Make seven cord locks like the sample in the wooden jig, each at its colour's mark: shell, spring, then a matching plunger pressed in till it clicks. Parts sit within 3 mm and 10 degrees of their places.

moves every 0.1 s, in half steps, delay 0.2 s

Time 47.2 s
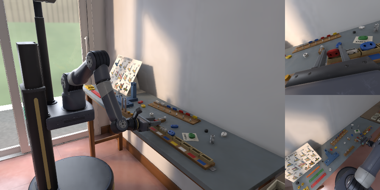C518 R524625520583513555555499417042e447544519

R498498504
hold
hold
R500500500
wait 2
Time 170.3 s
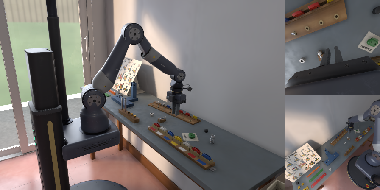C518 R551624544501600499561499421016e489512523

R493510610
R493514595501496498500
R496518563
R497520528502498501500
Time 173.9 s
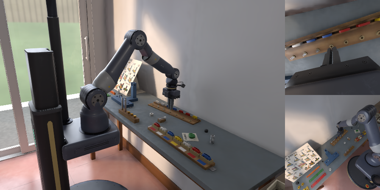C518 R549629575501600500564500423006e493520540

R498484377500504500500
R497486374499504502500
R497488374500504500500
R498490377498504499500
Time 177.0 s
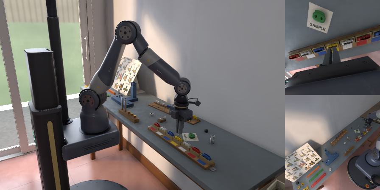C518 R548624484500600500554500416006e487510497

R500512500
R497508501
R497506501
R500506500
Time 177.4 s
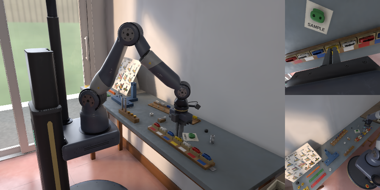C518 R548628483500600500554500416006e489511496

hold
R500504500
hold
hold
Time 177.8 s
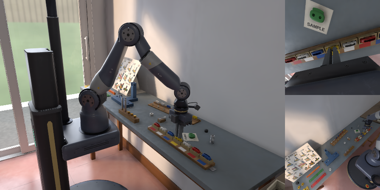C518 R548629484500600500554500416006e490511496

R500498500
R500494500
R500496500
R500500500
R500504500
R498506499
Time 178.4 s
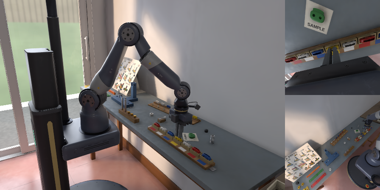C518 R548628484500600500554500416006e489511496

hold
hold
R498504499500500500510
hold
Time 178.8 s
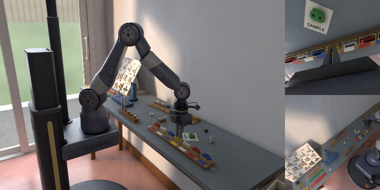C518 R548629484501600500554500416006e490511496

hold
hold
hold
hold
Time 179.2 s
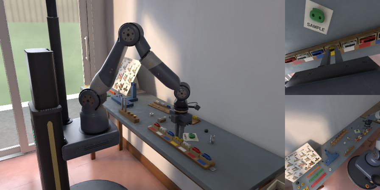C518 R548629484501600500554500416016e489511496

R498488508
R497476523500498500500
R494474562
R492484598500496500500
R492490616500496500500
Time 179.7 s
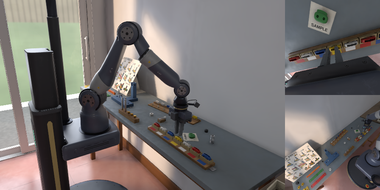C518 R548626487501600500555500417016e488510497

R492494616500496500500
R489496617500496500500
R488498619
R489498617501498498500
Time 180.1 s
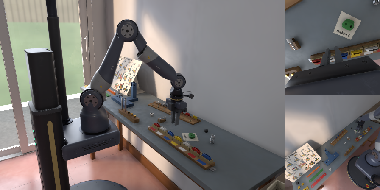C518 R546624512501600500558499418016e485508508

R491500618503496499500
R492502616502496501500
R491502618502496501500
R491502618
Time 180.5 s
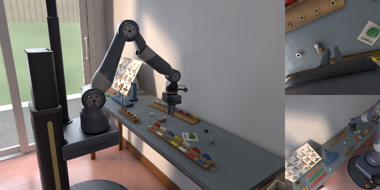C518 R544624538501600500559499420016e484508519

R491502618500496500500
R492504616500496500500
R490506615503496499500
R491510609502496501500
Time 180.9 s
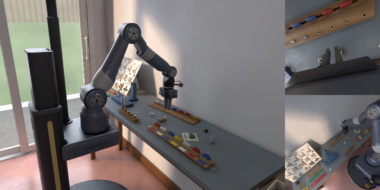C518 R542625564501600499562499421016e485512531

R492514594502496501500
R495520560
R497522528
R500514509
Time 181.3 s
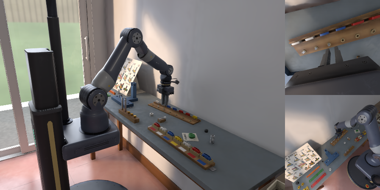C518 R540627586500600500564500423016e487518543

hold
hold
hold
hold
R499498497
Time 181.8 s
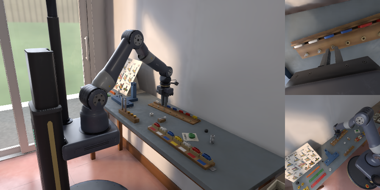C518 R540630589501600500564500423016e489520546

R498496495
hold
hold
R501500498
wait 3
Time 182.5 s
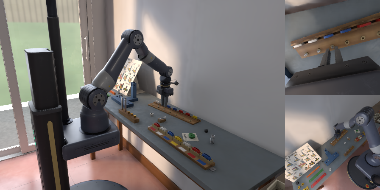C518 R540630588500600500564500423016e488520545

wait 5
R499504497
R499510497
R500514500
R500516500
R498512499
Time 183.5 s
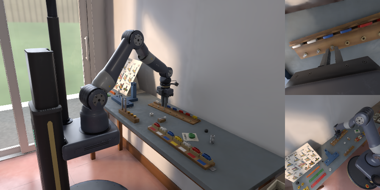C518 R540631588500600500564500423016e489521546

R499508497
hold
hold
R498498499500498500491
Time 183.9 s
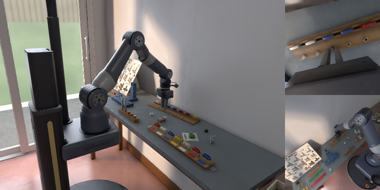C518 R540634588500600500564500423016e490522547

hold
hold
hold
hold
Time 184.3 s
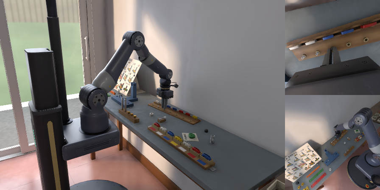C518 R540634588500600500564500423006e490522547

R501498498500500500497
hold
hold
R498500499501500498508
hold
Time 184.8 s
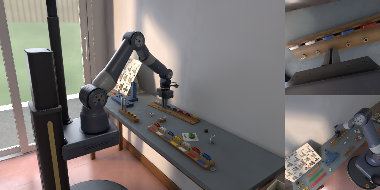C518 R540634588500600500564500424005e490522547

hold
R499498497
hold
R499490497
R499472497500502500500
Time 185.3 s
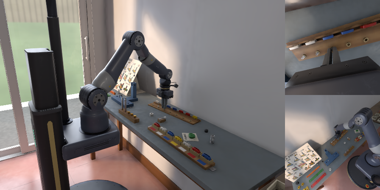C518 R540634588501600500564500424006e490522547

R500462469
R500466420500504500500
R500474386500506500500
R498480377
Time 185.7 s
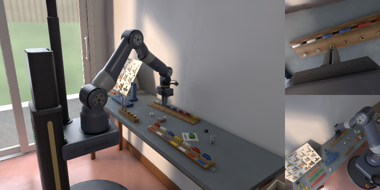C518 R540629586501600500564499423006e488519544

R498484377499504502500
R498486377499504502500
R500488377498504499500
R499490375498504499500
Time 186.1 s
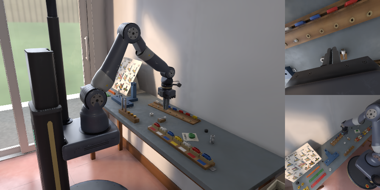C518 R540625560501600501561500421006e484511530

R498490377
R499490375500504500500
R500492377498504499500
R501492376497504501500
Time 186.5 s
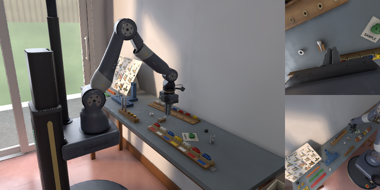C518 R540623533501600501559500419006e481506517

R500492382497504501500
R499492388498504499500
R499500415498504499500
R501514458
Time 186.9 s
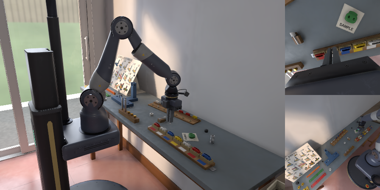C518 R540621507501600500556500417006e479505507

R501518489
R500510500
hold
hold
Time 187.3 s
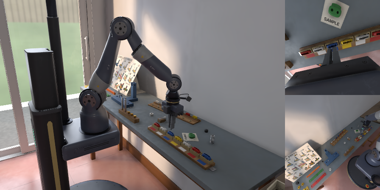C518 R540623495501600500555499416006e480506502

R500500500
hold
R500500500
R501502503
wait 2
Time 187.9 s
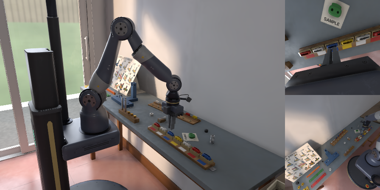C518 R540624495501600500555499416006e480506502

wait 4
R498508499
R498516499
R500520500
R500516500
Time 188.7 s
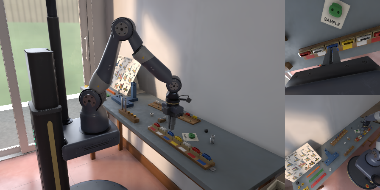C518 R540625496501600500555499416006e481506502

R500514500
R498510499
R498506499
R498506499
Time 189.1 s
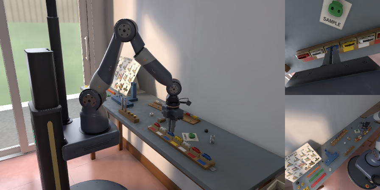C518 R540629496501600500555499416006e484507502

hold
hold
R500504500502500501510
hold
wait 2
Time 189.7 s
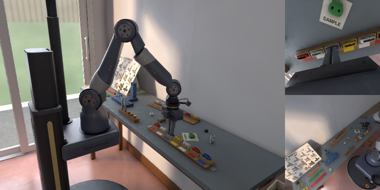C518 R540629495501600500555500416010e484508502

hold
hold
hold
R498490508
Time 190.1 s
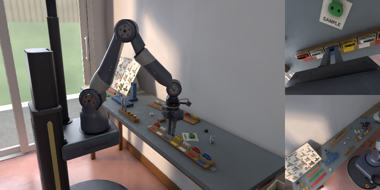C518 R540629495501600500555500416015e484508502

R496476522
R495474560500498500500
R493484597500496500503
R490492615500496500500
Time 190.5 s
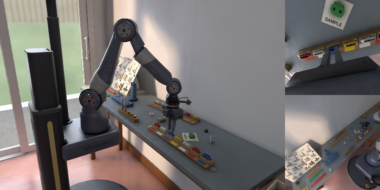C518 R540627498501600500555500416016e482507503

R487494616500496500500
R488496615500496500500
R490498615
R489498617502496501500
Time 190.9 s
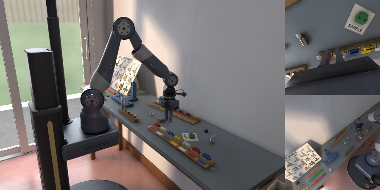C518 R538624521501600500557499418019e480506512

R491498618
R490500615502498501500
R489502617500496500500
R490502615
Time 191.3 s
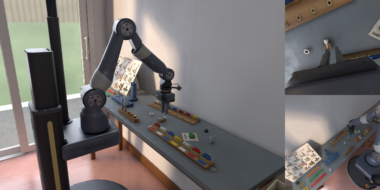C518 R536624546501600500559499419019e480507523

R490504615503496499500
R491506614
R490506611502496501500
R491508605
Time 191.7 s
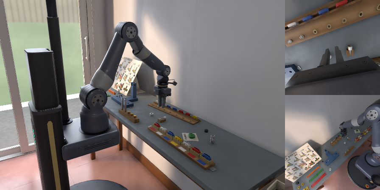C518 R534625572501600500561499421019e481511535

R492512594502496501500
R494520562
R497522528
R499514506
